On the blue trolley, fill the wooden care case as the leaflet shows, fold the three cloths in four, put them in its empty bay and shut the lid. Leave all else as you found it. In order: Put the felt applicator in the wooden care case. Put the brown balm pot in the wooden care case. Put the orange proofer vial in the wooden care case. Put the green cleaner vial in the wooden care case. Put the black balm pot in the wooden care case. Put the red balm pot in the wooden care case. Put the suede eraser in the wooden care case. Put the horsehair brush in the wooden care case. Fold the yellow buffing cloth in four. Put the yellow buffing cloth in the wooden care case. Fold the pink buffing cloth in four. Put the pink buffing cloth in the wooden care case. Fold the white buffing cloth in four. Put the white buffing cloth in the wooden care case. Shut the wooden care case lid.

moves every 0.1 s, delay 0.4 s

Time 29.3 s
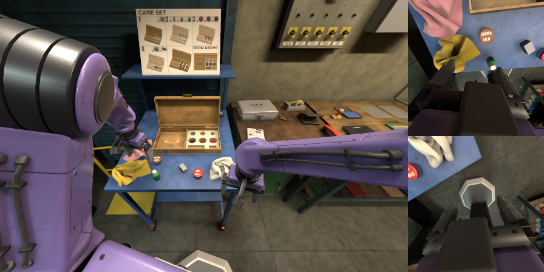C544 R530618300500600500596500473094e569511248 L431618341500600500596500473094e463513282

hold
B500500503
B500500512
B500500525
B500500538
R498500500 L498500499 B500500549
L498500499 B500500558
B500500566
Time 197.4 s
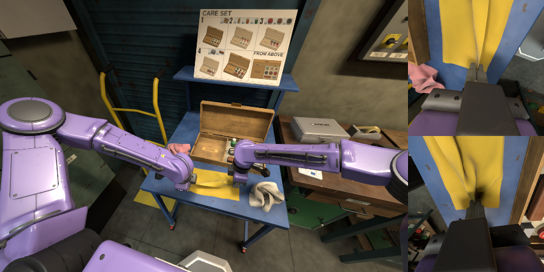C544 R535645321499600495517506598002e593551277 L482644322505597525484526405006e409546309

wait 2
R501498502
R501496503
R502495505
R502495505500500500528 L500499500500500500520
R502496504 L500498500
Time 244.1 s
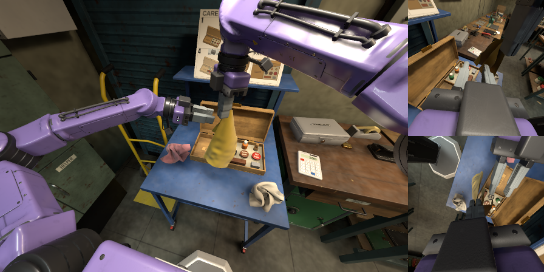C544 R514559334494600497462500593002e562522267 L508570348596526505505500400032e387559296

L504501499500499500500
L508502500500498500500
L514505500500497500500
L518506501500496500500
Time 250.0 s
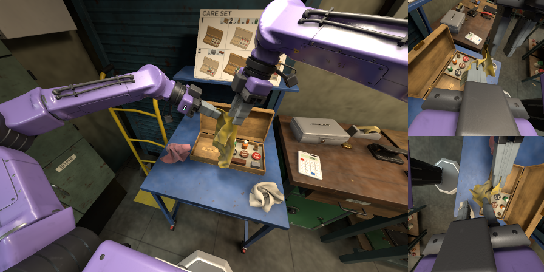C544 R524562332473596498489499599036e580520260 L511565344585552499498500400002e396542296

R516513490500508514500 L499495494501502512500
R516513490501508514500 L499496493501502513500
R516515491501508514500 L499496494501502513500
R515516491501508514500e537520481 L499497495501502513500e515487499
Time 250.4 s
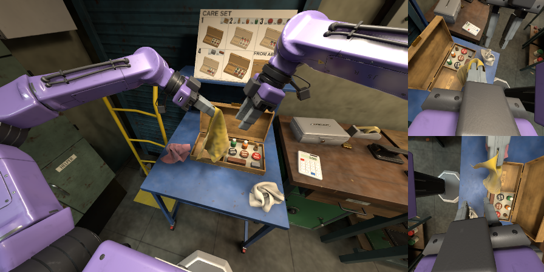C544 R529565330461592501500499600036e591522255 L508562342577563495494500400002e399537295

R513518492502507514500 L499497495501502512500
R512519493503507514500 L500498496501502512500
R511521494503507513500 L500498496502502512500
R511521494503507513500 L500499496502502512500
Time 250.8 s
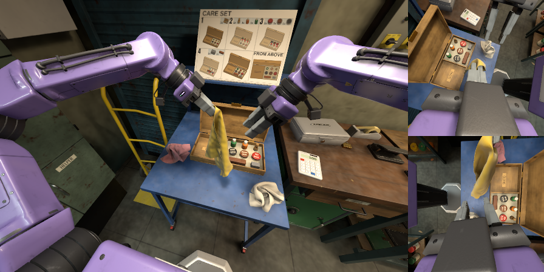C544 R534570327447584506510499600036e604527249 L508560340567574494492500400002e404531295

R511522494503507513500 L500499496502502512500
R511522494504507513500 L500500497502502513500
R511522494504508513500 L501499497502502513500
R511522494504507513500 L501499497502502513500
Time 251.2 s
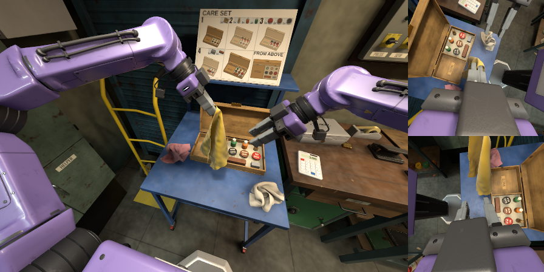C544 R538576325435575513518498598036e614534242 L508559339556583494489500401002e410527294

R511521494504507513500 L501498496502502512500
R512521494504507513500 L500499496501502512500
R512521494504507513500 L499499497501502512500
R512521495503507513500 L499499497501502512500
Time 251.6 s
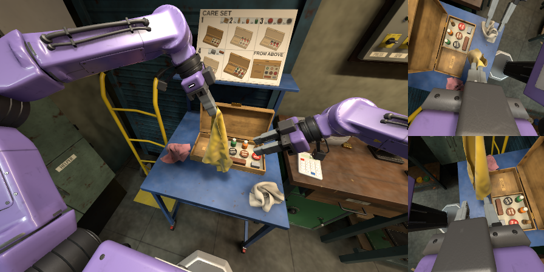C544 R542584323426563523527497596036e623544235 L508559338543590495487501401002e417522293

R511520495503507512500 L500499497502502511500
R510517496503506510500 L500498498502502510500
R507513496502504508500 L500499498501501508500
R505509498501503505500 L500499499501501505500
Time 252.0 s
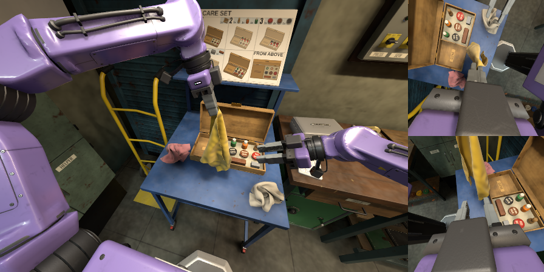C544 R546591321419550532535498594036e629555228 L508559336529595496485500401002e423519293

R502505499
R500502500500501501500
hold
hold
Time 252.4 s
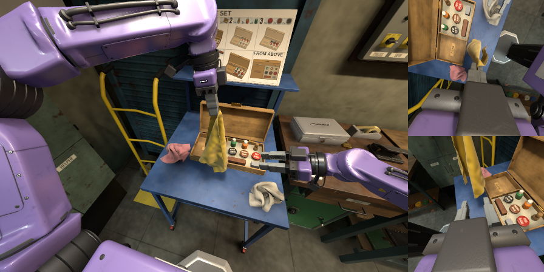C544 R549596319416539538541500591036e631562224 L508558336518598497483500401002e428517292

hold
hold
hold
hold
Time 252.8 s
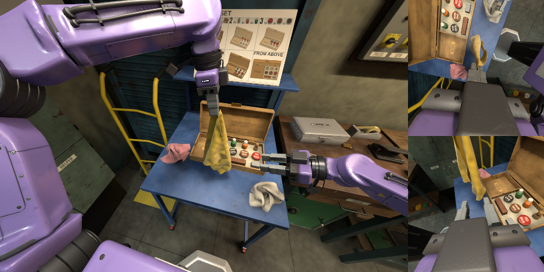C544 R549597319416538539543500590036e632563223 L508558336517598497483500402002e429517291

hold
hold
hold
hold
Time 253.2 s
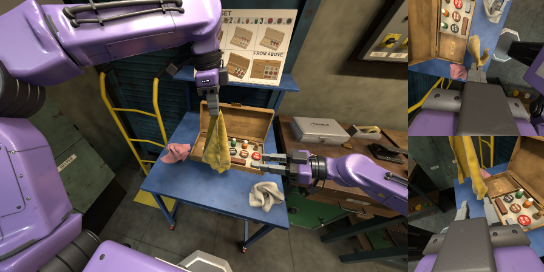C544 R549597319416538539543500591036e631563223 L508558336517598497483500402002e429517291

hold
hold
hold
hold
